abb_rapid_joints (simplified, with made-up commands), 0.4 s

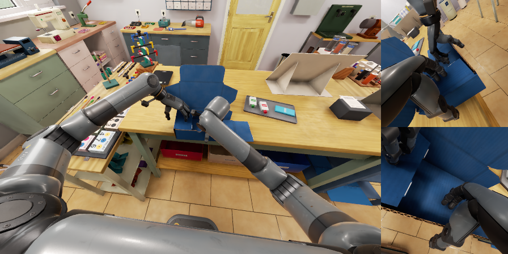R joints 32 20 -43 105 22 -103 66, 522 -38 31, -31 8 -95, 93 -18 -32, 73, tips 17 -1 123, 27 87 124, 6 89 124, -16 85 121. L joints 45 52 -38 97 97 -72 -47, 567 129 89, 0 -5 -100, -5 100 -5, 75, tips 16 -1 124, 28 -92 125, 6 -93 124, -17 -93 121. Torso joints 711. Base. Head 7 50. Camera 120 9 562, 64 7 -77, 11 -99 0
T_ROB_R: MoveAbsJ [32.3,20.4,-42.7,105.0,22.3,-102.6,66.0], v10, fine, tool0;
T_ROB_R: g_MoveTo 72.6;
T_ROB_R: Set_thumb [16.8,-1.2,123.0];
T_ROB_R: Set_index [27.2,86.8,124.4];
T_ROB_R: Set_middle [5.6,88.8,123.8];
T_ROB_R: Set_ring [-16.0,85.4,121.2];
T_ROB_L: MoveAbsJ [44.7,52.4,-38.5,97.4,96.8,-72.1,-46.7], v10, fine, tool0;
T_ROB_L: g_MoveTo 74.5;
T_ROB_L: Set_thumb [16.4,-1.3,123.9];
T_ROB_L: Set_index [27.7,-91.8,124.6];
T_ROB_L: Set_middle [5.6,-93.0,124.4];
T_ROB_L: Set_ring [-16.7,-92.6,120.9];
Set_torso [711.3];
Set_base [0.0,0.0,0.0];
Set_head [6.5,50.3];

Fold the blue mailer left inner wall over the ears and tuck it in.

T_ROB_R: MoveAbsJ [31.8,20.1,-43.2,102.3,23.6,-101.5,65.4], v30, fine, tool0;
T_ROB_R: g_MoveTo 72.8;
T_ROB_R: Set_thumb [17.0,1.4,123.3];
T_ROB_R: Set_index [27.2,90.5,125.0];
T_ROB_R: Set_middle [5.6,89.6,124.2];
T_ROB_R: Set_ring [-15.6,85.2,121.2];
T_ROB_L: MoveAbsJ [40.2,50.7,-33.9,93.1,103.4,-69.8,-55.6], v50, fine, tool0;
T_ROB_L: g_MoveTo 74.4;
T_ROB_L: Set_thumb [16.8,-0.9,123.5];
T_ROB_L: Set_index [27.6,-92.3,124.4];
T_ROB_L: Set_middle [5.6,-92.6,124.6];
T_ROB_L: Set_ring [-16.6,-92.8,120.9];
Set_torso [710.0];
